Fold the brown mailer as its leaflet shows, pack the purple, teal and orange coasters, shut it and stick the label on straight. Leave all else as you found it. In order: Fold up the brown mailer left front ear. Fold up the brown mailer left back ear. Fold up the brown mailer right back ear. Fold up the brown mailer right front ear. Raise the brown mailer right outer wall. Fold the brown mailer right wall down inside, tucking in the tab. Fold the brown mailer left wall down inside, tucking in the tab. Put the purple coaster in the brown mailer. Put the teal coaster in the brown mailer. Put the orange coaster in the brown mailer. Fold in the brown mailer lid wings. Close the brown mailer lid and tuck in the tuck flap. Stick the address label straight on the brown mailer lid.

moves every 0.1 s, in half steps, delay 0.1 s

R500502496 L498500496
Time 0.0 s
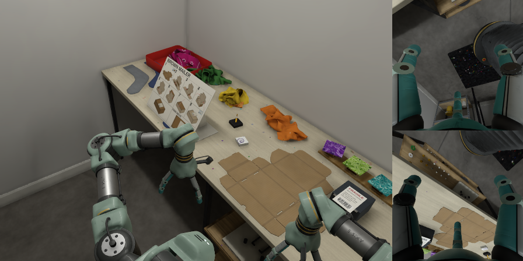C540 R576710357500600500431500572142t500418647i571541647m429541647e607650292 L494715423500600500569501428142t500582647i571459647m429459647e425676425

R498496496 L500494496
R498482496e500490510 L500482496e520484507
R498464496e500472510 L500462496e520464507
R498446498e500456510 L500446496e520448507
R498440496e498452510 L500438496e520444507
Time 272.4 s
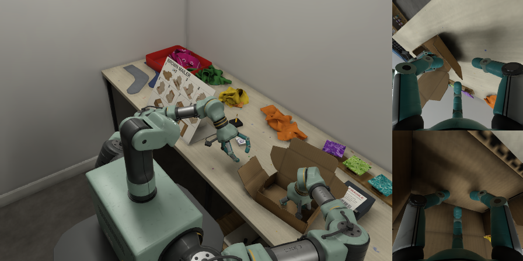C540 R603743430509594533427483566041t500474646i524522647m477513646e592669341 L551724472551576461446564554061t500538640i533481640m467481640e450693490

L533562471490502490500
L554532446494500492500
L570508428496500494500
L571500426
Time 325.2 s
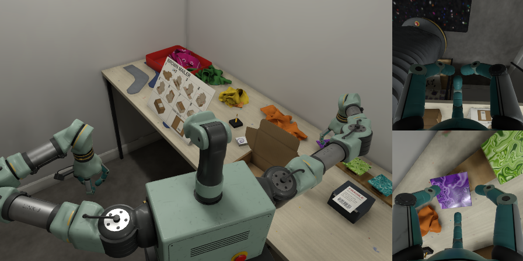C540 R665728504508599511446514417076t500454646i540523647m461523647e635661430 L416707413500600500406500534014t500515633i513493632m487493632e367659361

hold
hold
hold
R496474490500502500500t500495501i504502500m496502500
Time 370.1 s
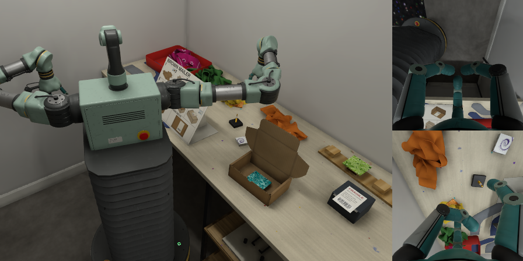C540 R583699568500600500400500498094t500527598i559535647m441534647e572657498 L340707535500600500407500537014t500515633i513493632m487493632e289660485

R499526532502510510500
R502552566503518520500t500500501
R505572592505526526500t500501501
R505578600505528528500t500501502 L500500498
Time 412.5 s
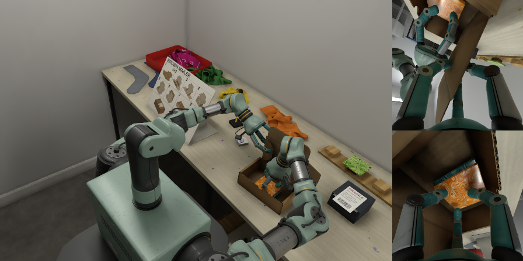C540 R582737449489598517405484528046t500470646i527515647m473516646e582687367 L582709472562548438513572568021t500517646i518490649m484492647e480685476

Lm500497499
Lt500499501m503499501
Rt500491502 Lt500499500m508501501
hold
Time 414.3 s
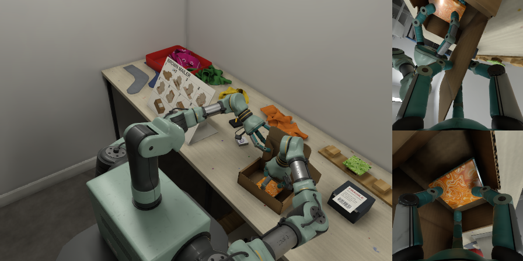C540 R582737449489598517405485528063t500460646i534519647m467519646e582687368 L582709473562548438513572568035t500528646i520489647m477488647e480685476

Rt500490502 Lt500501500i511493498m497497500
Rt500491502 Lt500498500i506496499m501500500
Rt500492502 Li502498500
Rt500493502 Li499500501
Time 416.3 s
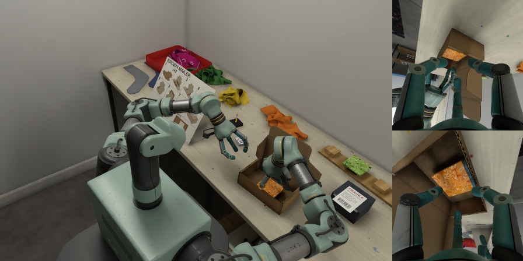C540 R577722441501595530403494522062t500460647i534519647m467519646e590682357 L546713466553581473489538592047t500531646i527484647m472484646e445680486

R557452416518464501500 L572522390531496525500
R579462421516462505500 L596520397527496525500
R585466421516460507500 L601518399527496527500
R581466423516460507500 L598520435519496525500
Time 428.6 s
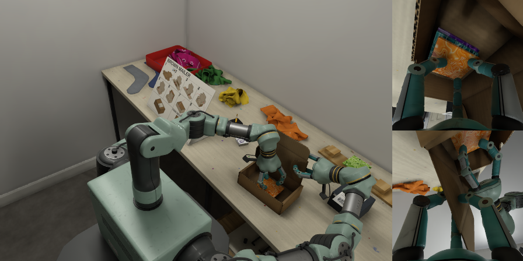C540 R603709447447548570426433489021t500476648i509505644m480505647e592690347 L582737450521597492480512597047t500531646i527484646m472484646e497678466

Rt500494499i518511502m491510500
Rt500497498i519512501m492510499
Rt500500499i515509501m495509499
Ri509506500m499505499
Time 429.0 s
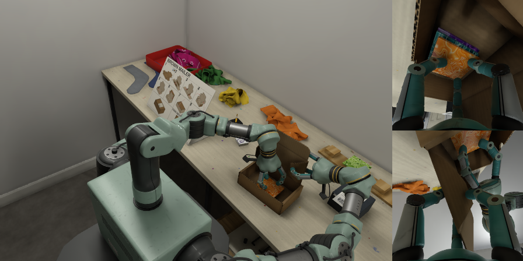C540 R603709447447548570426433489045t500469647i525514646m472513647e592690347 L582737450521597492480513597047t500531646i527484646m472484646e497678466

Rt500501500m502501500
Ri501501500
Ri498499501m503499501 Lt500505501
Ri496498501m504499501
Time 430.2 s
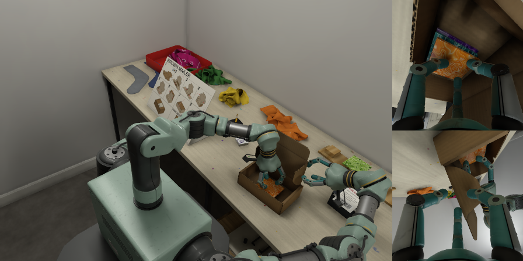C540 R613709436450558565424435499043t500470647i525515647m475515647e596684341 L582737451521597492480512597042t500529645i525486646m474485646e497678466

R483462475508446442500m499500500 L492502496504498492500t500504502m499500500
R475458481512436436500 L490492496513498480500t500504502
R473458483512434434500m499501500 L488486498513498468500
R473458483512434434500 L486484498507498460500t500502500
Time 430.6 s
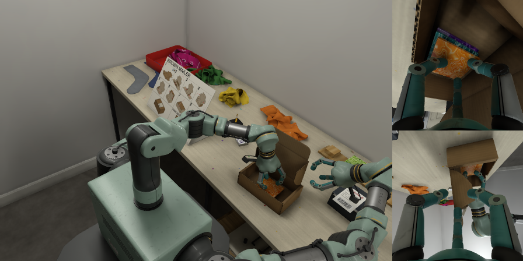C540 R615703430454571554411460477043t500470647i526515647m475514646e598674340 L581737450525597495480510597046t500531647i526485646m473484647e495678468

R471458483512434434500 L486484500501498456500t500499499
R473458483512434436500 L486488498498500454500
R472460485512434438500 L488490500498500454500
R474460487512432438500 L486494498498500454500t500499500
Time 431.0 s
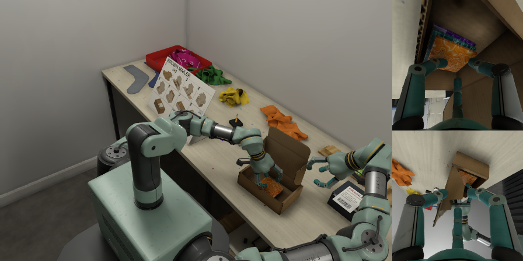C540 R612696427466584543420499440044t500470647i526515647m475515646e599665337 L581734450548588498482512598047t500532647i526484647m473484647e484684474

R474462491512430440500 L488504498499500464500
R474462495510430440500 L490518498499500478500i504501500
R474464501510428444500 L492526496500502490500
R476466509508426446500 Li507502500
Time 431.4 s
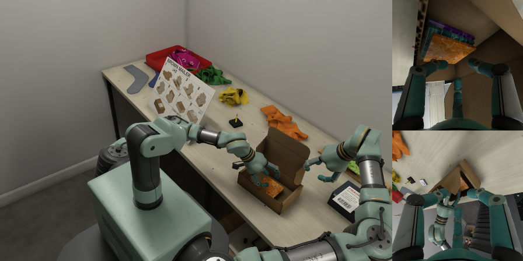C540 R608689425482590539456528415044t500470647i526515647m475515646e599657335 L580731450566575497485518597045t500531647i523483646m473484647e474693476

R477468517506424448500 L496524498
R477468523502422450500e480466549 Li508503501
R475468531500420452500 Li508504501
R475470539495420456500
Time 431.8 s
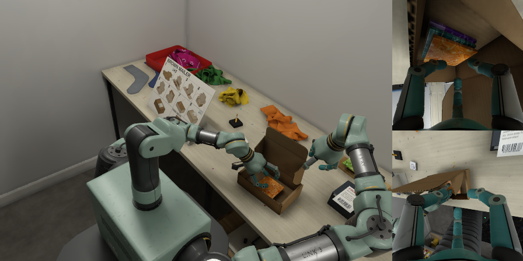C540 R605683427495593537509537408044t500470647i526515647m475515646e598649337 L580732450566575495486519597046t500531647i524481646m473484647e473694476

R474470547493418458500 L496522498i508505500
R474470549491418460500 Li508506500
R479478539493438470500 Li508507500
R487488522497466482500 Li508508500
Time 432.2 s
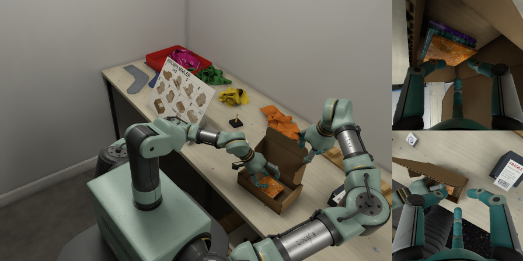C540 R601678435502594533561525424044t500470647i526515647m475515646e593641346 L580732450566575495485519597047t500531647i526481647m473484647e473694476

Li508509500
hold
Li507509500
R498502498500500502500
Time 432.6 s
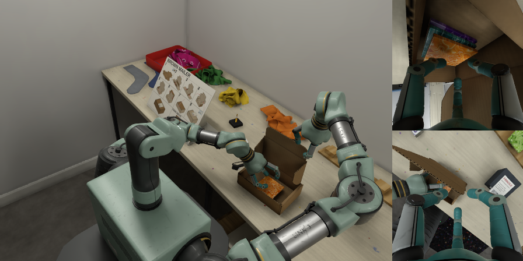C540 R600676438505595532573518434044t500470647i526515647m475515646e590638349 L580732450566575495485519597047t500531647i527483647m473484647e474694476

Li506508499
R494500504498492496500 Li506508499
R487492520495466484500
R481482537493440470500
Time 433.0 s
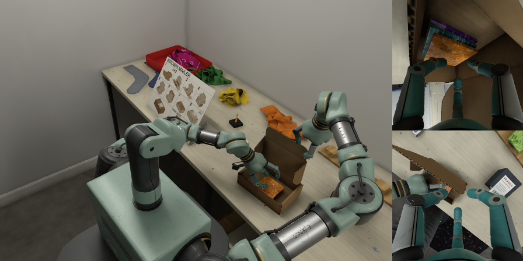C540 R600676438504595532573518435044t500470647i526515647m475515646e590638349 L580732450566575495485519597047t500531647i527484646m473484647e474693476

R476480551489422464500
R476482553487416462500
R478490553485416461500
R480494551487416464500
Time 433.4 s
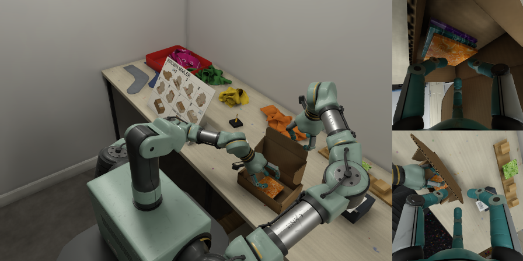C540 R598673444509595529593502463044t500470647i526515647m475515646e584633358 L580732450566575495485519597047t500531647i527485646m473484647e474693476

R482500549485416463500 Li506504501
R482500547485416465500
R482502545483416463500 Li504501501
R485504540485424469500 Li503500501
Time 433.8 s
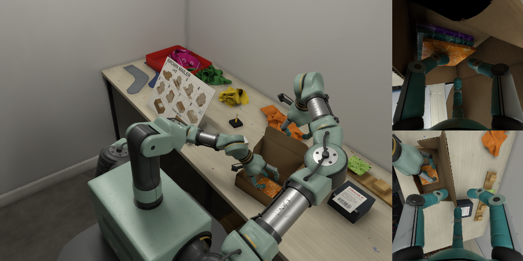C540 R595672455517595527595477521044t500470647i526515647m475515646e575629368 L580734451567574496486518597047t500531647i531492646m473484647e473695476

R489506524491450478500 Li503498501
R494504506496476490500 Li502497501
Li502497501
Li502496501
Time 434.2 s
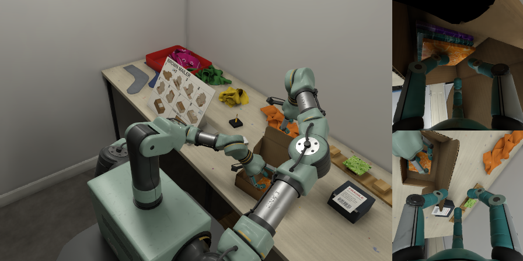C540 R594672462521594527578467554044t500470647i526515647m475515646e569629374 L580734451567574496486518597047t500531647i530491646m473484647e472696476

Li502496501
R492512492498498502500t500505500i495497500m503497500 Li501495501
R482538489492490508500 Li501494501
R474562487486484512500t500505500i495497500m503498500 Li501494501
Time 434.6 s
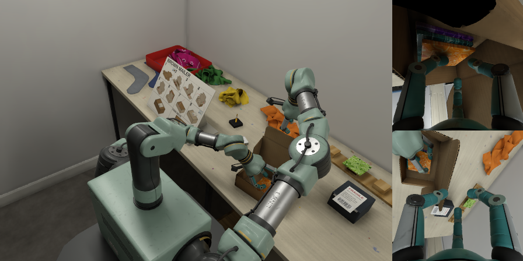C540 R594672462521594527577467554042t500471647i525515647m475515646e569629374 L580734451567574496486517597047t500531647i529488647m473484647e472696476

R476574485486486512500t500505500i495497500m504498500 Li500493500
R484564487492490508500t500505500i495497500m504498500
R490542488496496504500t500505500i495497500m504498500 Li500496500
Rt500505500i495497499m504498500 Li500499500
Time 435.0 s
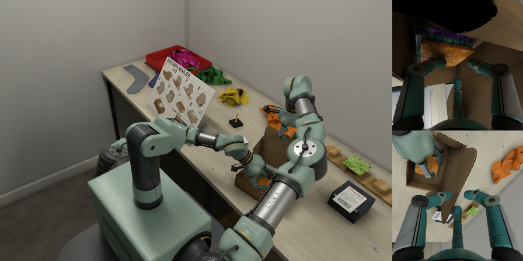C540 R591683461513597521574476563030t500478647i519511647m479512646e570635377 L580735451567574496486518597048t500531647i528482647m473484647e472696476

Rt500505500i495497499m504498500
Rt500505500i495497500m504498500 Li500501500
Rt500505500m504498500 Li500501500
Rt500505500i496498500m504498500 Li500502500
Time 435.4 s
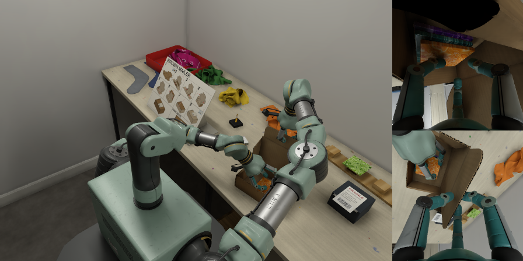C540 R590685461512597521574477563019t500483647i514508646m483510646e570636377 L580734451567574496486517597048t500531647i528481647m473484647e472696476

Rt500505500i495497500m504498500
Rt500505500i495497500m504497500 Li500502500
Rt500501500i495497500m504497500
Rt500499500i499499500m504497500
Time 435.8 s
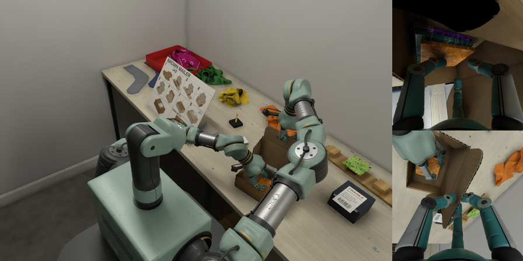C540 R590685461512597521574477563008t500489647i509505647m488508647e570636377 L580734451567574497486518597047t500531647i527483647m473484647e472696476

Ri500500499m505496499 Li500501500
Rm505496499 Li500501499
Rm505496499
Rm505496500
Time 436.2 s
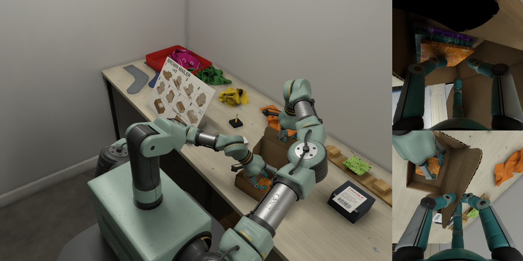C540 R590685461512597521574477563006t500487647i508505647m491506647e570636377 L580734451567574497486517597047t500531647i527485647m473484647e472696476

Rt500509496i491494495m510494494 Li500499501
Rt500519489i478487484m521487483
Rt500527482i469482473m530482471
Rt500526482i470483472m529482471
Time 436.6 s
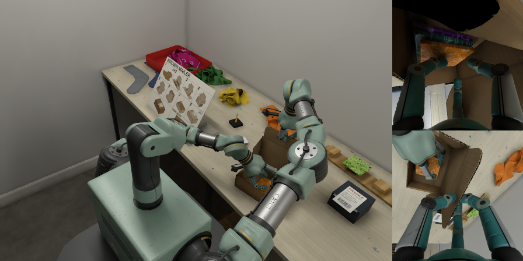C540 R590685461512597520574477563001t500489647i506503646m495504647e570636377 L580734451567574497486517597047t500531647i527484647m473484647e472696476

Rt500526483m529482472
R498498488i471483473
hold
hold
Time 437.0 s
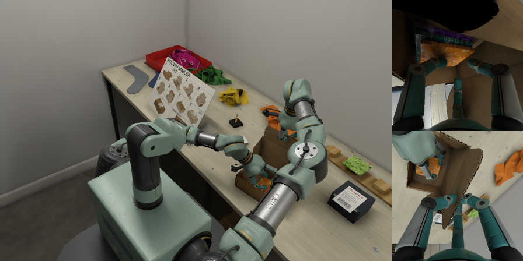C540 R590685461512597520574477563000t500490646i505503645m495504646e570636377 L580734451567574497486517597047t500531647i527484647m473484647e472696476

Li500500499
hold
Li501500499
hold
R494504488506500494500
R491506484514502486500e529524483
R489506482523502481500 Li502500501
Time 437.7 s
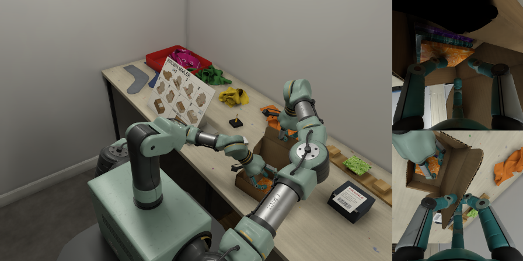C540 R590685461514597522574475563000t500491646i505503645m495504646e571636376 L580734451567574497486518597046t500531647i526485646m473484647e472696476

R487508482529502477500
R489508484531500473500 Li502499501
R489514484533500471500m529482472
R488518486533502471500
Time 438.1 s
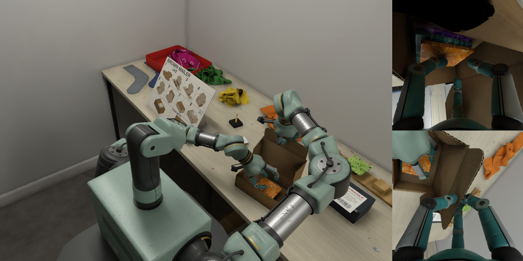C540 R589685459528588537569454556000t500491645i505504645m495504646e580637366 L580734451567574497486517597047t500531647i528485647m473484647e472696476

R489526484531502473500t500524484
R488536486531502473500m529481471
R488552486527500477500t500523485m529480471 Li500499500
R492562488521502483500
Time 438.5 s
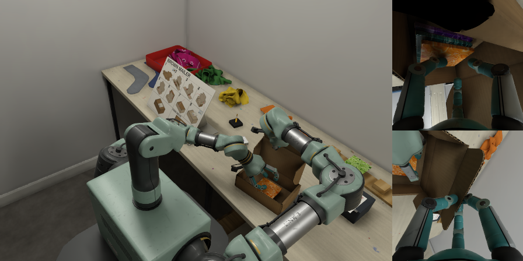C540 R588686457541575552561435546000t500492645i505505645m496506646e585638359 L579734450568574497486517597047t500531647i528485647m473484647e472696476

R494556492t500521487m529479470
R498538496502502496500t500523484m528480472
R498526496498500500500
R498520496
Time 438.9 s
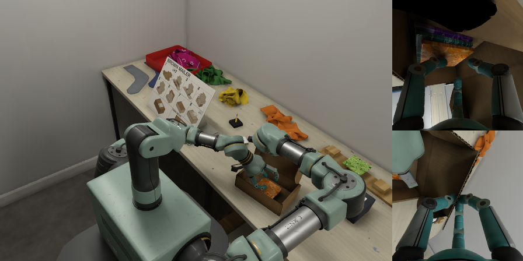C540 R587692456548565559554425538000t500491645i505505645m496507646e588642357 L580734450567574496486517597047t500531647i527484647m473484647e472696476

hold
Li500499499
Rt500499497
Rt500491498
Rt500491497
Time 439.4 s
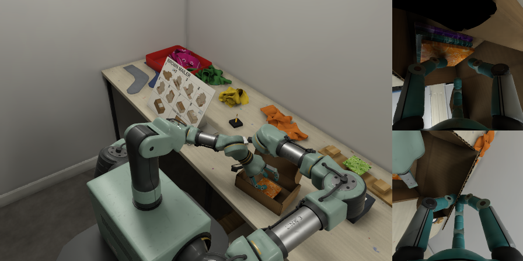C540 R587692456548565560554425538000t500490646i505504645m496506646e588642357 L580734450567574497486517597046t500531647i527484646m473484647e472696476

Rt500491497
Rt500491497
Rt500491496 Li501499501
Rt500488497
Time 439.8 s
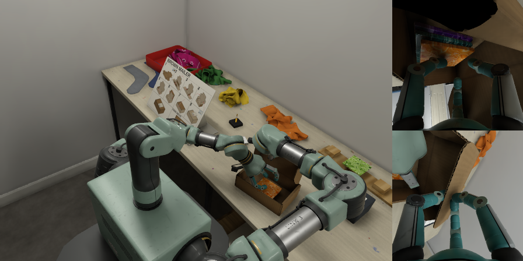C540 R587693456547565559554426539015t500471645i505492641m496494642e588643357 L580734450567574497486517597047t500531647i527484646m473484647e472696476

Rt500483499
Rt500479502
Rt500490504
Rt500501503
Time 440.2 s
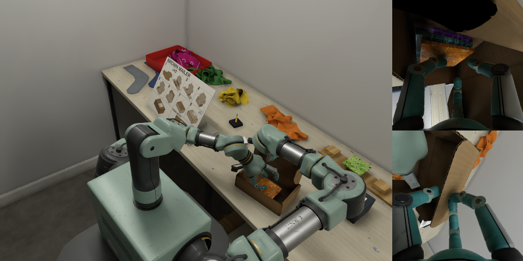C540 R587693456547566559555426539030t500452643i504489640m495491641e588643357 L580734450567574497486517597047t500531647i527484647m473484647e472696476

Rt500507502
Rt500506501 Li500501500
hold
R498512500
